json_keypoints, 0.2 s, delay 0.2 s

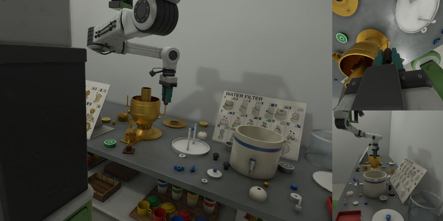R 669 102 222, 0 0 -100, -50 -86 0, 24. Base. Camera -268 -353 469, 86 42 -28, 45 -89 9
{"arm": {"points": [669.5, 101.5, 342.4, 680.6, 120.8, 222.4, 658.3, 82.4, 222.4]}, "base": [0.0, 0.0, 0.000]}

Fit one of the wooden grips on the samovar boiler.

{"arm": {"points": [669.6, 102.0, 337.0, 674.8, 110.6, 217.0, 664.7, 93.2, 217.0]}, "base": [-0.1, -0.3, 0.000]}
